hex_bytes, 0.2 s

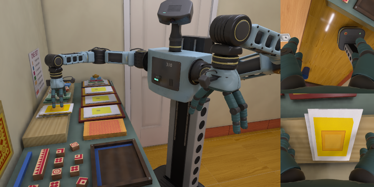R -432 414 1003, 1 100 0, 23 0 -97, 112, tips 19 -81 122, 19 81 122, -19 81 122, -19 -81 121. L 206 237 479, 0 100 0, -63 0 78, 112, tips 19 66 131, 19 -66 131, -19 -66 131, -19 66 131. Base. Camera 472, 0 34 94, 100 -1 0

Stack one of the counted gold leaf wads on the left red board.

7DD84E8178008008000008008008008008008008008008008008008008047FA803800800800000800800800800800800800800800800800800800800800
